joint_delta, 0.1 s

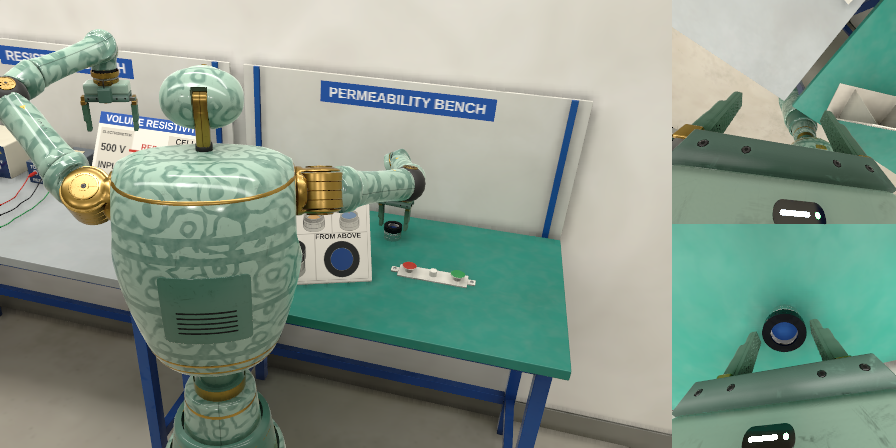R joints 71 57 -75 55 -126 93 0, 514 -531 50, 0 -1 -100, 51 86 -1, 70. L joints 137 44 -113 88 161 -122 82, 479 275 399, 0 0 -100, 0 -100 0, 110. Torso joints 366. Base. Camera -1149 -109 976, 87 -12 -48, -12 -99 3

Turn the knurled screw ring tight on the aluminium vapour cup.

R517499469494520492244500 B500500500
